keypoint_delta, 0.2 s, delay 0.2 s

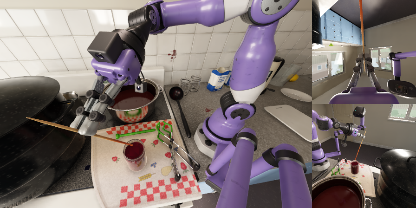R -94 112 90, -33 49 -81, 93 0 -37, 2. Camera 1330, 0 65 76, 100 0 0

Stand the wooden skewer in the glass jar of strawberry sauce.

R503548508505500498496500501
